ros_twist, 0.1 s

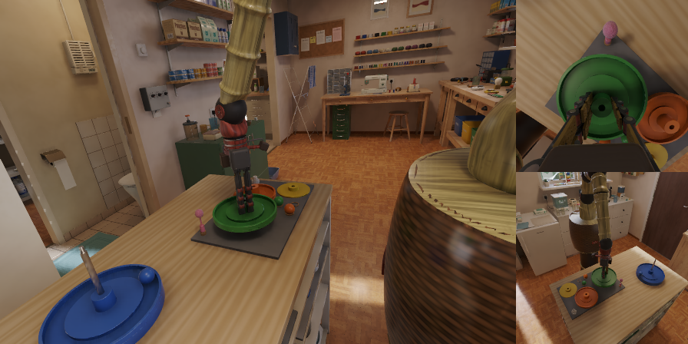R 602 -89 93, 0 0 -100, 78 -62 0, 38. Base. Camera 174 428 458, 53 -76 -37, -84 -54 -10

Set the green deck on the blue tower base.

twist: {linear: {x: 0.016, y: 0.081, z: 0.193}, angular: {x: 0.00, y: 0.00, z: 0.00}}
gripper: {position: 0.027}
cmd_vel: {linear: {x: 0.000, y: 0.000}, angular: {z: 0.00}}
